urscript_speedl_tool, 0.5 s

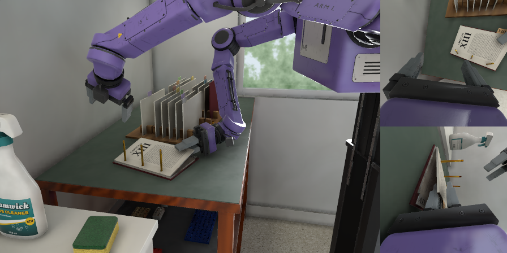R -36 397 888, -84 20 -50, -11 -97 -20, 18. L -223 228 809, -21 76 62, 87 44 -24, 94. Base. Camera 436, 0 34 94, 100 1 0

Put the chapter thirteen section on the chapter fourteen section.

speedl(in_tool([-0.003, 0.003, -0.048, 0.01, -0.01, 0.01]), a=5) # right
rq_move(214) # right
speedl(in_tool([0.000, 0.000, 0.000, 0.00, 0.00, 0.00]), a=5) # left
rq_move(0) # left
set_base([0.000, 0.000, 0.000])
